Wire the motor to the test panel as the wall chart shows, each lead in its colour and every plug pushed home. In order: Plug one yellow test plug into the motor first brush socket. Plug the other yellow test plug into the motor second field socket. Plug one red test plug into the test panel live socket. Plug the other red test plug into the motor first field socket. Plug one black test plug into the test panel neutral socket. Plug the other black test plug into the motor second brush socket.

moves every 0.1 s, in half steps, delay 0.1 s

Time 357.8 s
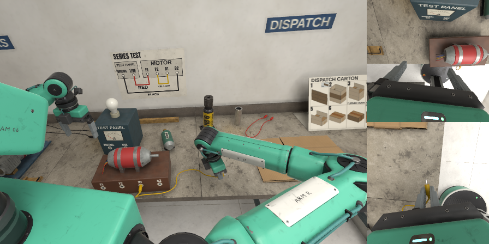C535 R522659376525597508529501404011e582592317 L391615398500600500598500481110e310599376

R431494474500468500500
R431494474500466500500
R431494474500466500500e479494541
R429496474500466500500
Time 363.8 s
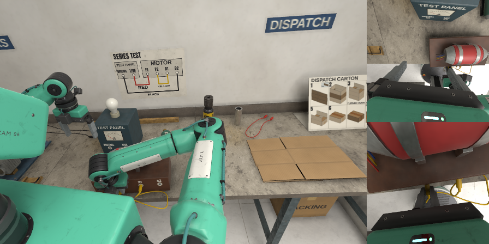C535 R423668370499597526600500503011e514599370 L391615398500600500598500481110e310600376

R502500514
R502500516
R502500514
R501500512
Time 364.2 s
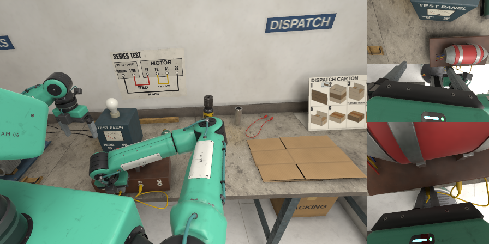C535 R423668371499597525600500503011e514599370 L391615398500600500598500481110e310600376

hold
hold
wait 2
R501500508
R500500504
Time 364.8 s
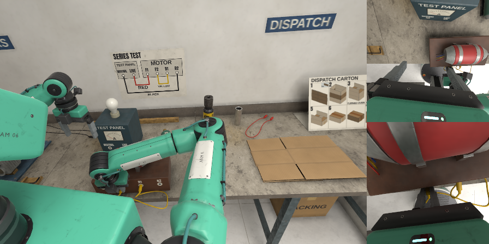C535 R423668371499597525600500503011e514599370 L391615398500600500598500481110e310600376

R502500500
R502500496502500500500
hold
hold
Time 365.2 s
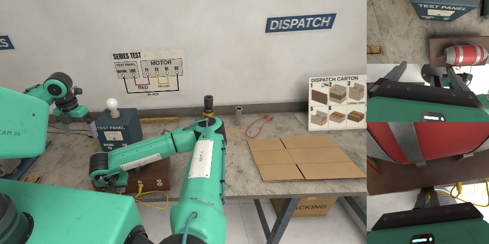C535 R423668371500597526600500503011e514599370 L391615399500600500598500481110e310600376

hold
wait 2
R502500496500500500522
hold
hold
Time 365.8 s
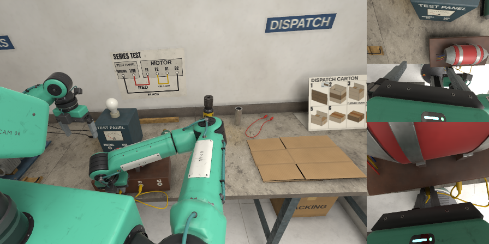C535 R424668371500597526600500503033e514599370 L391615399500600500598500481110e310600376

hold
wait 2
R499484494
R499470490
R502452486
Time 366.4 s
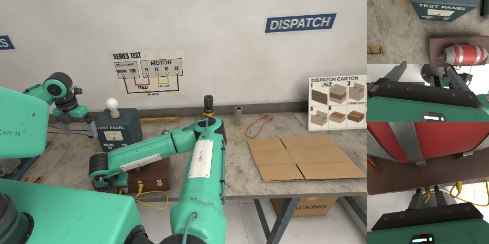C535 R423666371499597526600500503033e514597370 L391615399500600500598500481110e310600376

R508440485500504500500
R521426490502514500500
R536418494504524498500
R549418492506526497500
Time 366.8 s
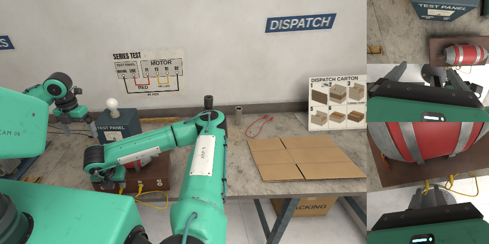C535 R426653369502596527600500496033e517589369 L391615399500600500598500481110e310600376

R560424493506528497500
R564438497504526498500
R568450500504524498500
R575458507504524498500
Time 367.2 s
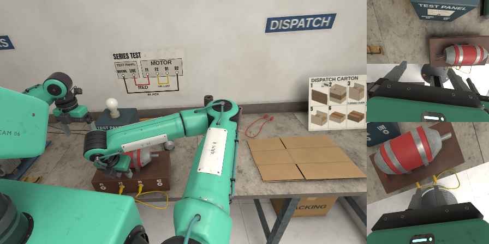C535 R439638368508595529597499477033e527580366 L391615398500600500598500481110e310600376

R582462515504522498500
R587466524504520498500
R590468532504520498500
R591474538504520500500
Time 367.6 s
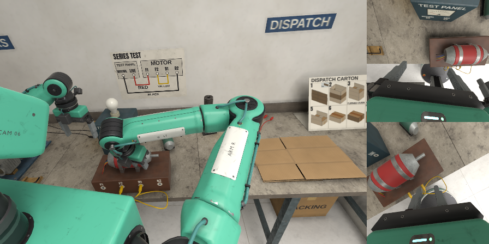C535 R456631373514594530592498461033e543576357 L391615399500600500598500481110e310600376

R591478542504522500500
R583486543504520498500
R578490543504518498500
R574496548504518498500
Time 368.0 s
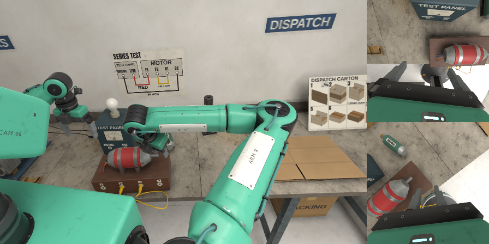C535 R474627383519593530586499448033e556576348 L391615398500600500598500481110e310600376

R572500550504516498500
R569502552504516498500
R569504554504516498500
R567508559504514498500
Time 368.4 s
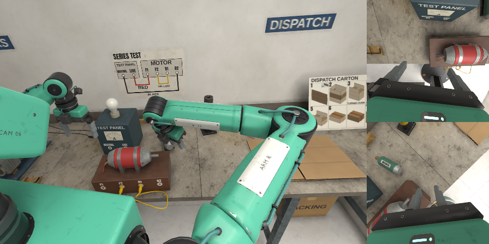C535 R489627394524592529578499438033e562578343 L391615399500600500598500481110e310600376

R565510561504514500500
R559510560504514500500
R550512553502512500500
R535510540502508500500
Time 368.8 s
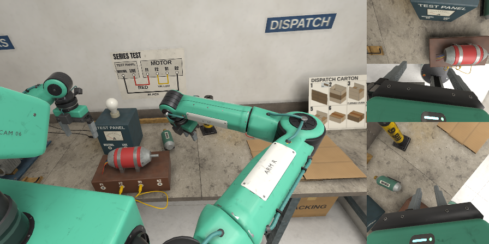C535 R502630408528592528571500430033e565581341 L391615399500600500598500481110e310600376

R521508528502506498500
R510504515
R502500504
hold
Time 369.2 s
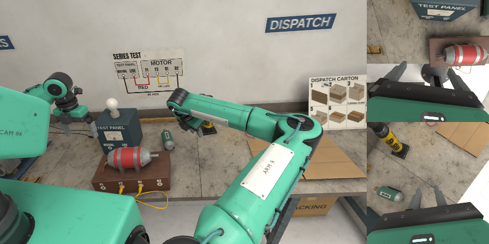C535 R506631414529592527569500427033e564581342 L391615399500600500598500481110e310600376

hold
hold
hold
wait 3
B500498500
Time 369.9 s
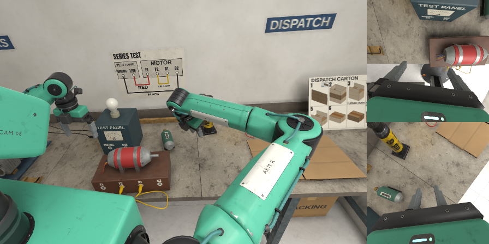C535 R506631413530591528569500427033e564581342 L391615399500600500598500481110e310600376

R500498498 B502492502
B504484504
B507475505
B509466506
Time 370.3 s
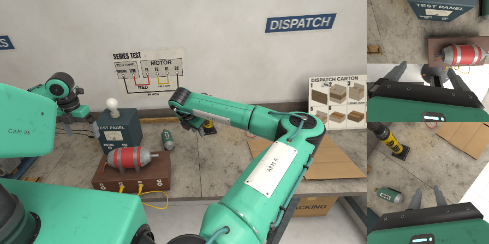C535 R510631415530591528570500428033e570581343 L395615399500600500598500482110e316600376

B511458508
B513452510
B515445512
B516441512
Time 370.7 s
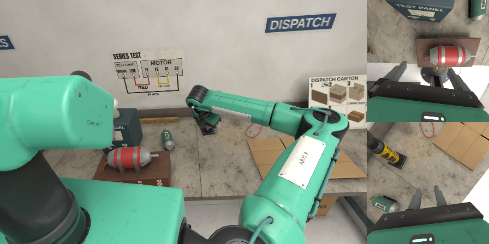C535 R527631418528591529571500430033e588581349 L413615399500600500599500485110e333600374

R500498498 B518436513
B518435513
B518432514
B519431514
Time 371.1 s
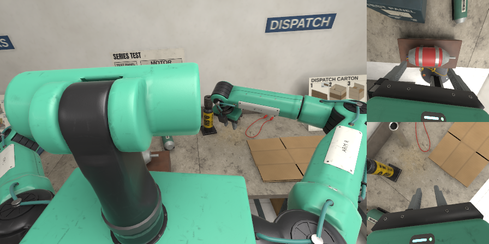C535 R550631425527591530574500433033e614581358 L436615401500600500599500489110e358600372

B519432514
B518433513
B517437513
B516442512
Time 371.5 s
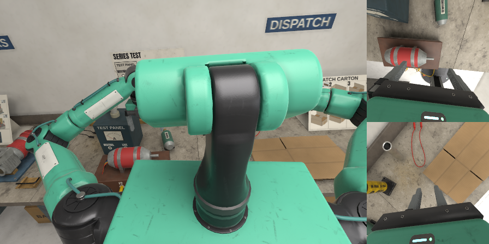C535 R574631432526591531577500436033e639581368 L461615404500600500600500493110e383600372

B515447511
B513453509
B511459508
B508467507
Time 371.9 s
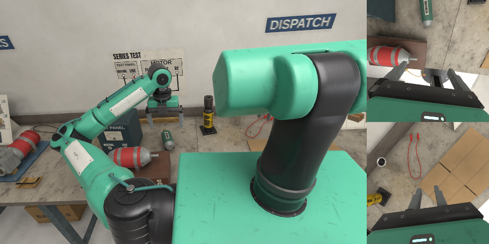C535 R590631438525591532579500438033e658581375 L478615406500600500600500496110e401600372

B506476505
B504484503
hold
hold
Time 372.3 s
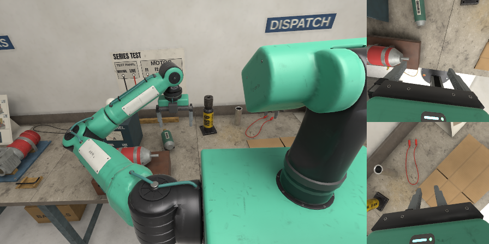C535 R596631440525591532579500439033e664581378 L485615407500600500600500497110e408600372

hold
hold
hold
hold
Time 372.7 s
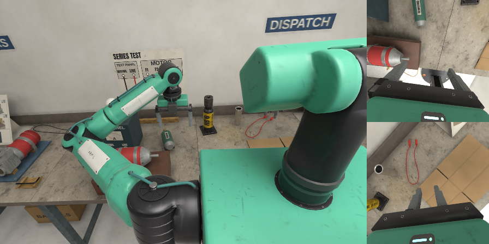C535 R595631440525591532579500439033e664581378 L484615407500600500600500497110e408600372

hold
hold
R506502508
R513506523500502500500
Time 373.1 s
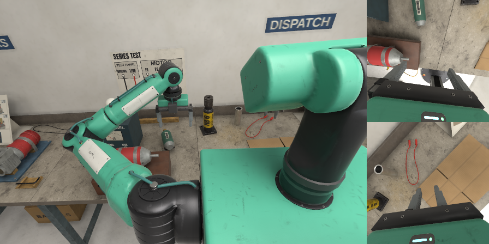C535 R596632441525591532579500439033e664581378 L484615407500600500600500497110e408600373

R522512539500504500500
R528518551500504500500
R533524563500504500500
R537528570502506500500
